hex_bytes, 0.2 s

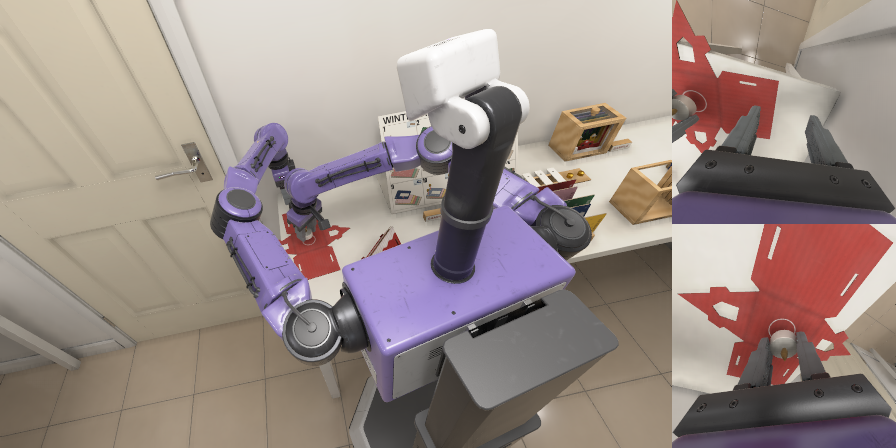R -176 787 685, -13 99 11, -64 0 -77, 34. L -242 756 828, 0 100 1, -27 0 96, 62. Base. Camera 829, -8 74 67, 99 11 0

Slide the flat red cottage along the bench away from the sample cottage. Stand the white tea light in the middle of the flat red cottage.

80D7F8847800800800AB98008008007FA7FC804C41800800800
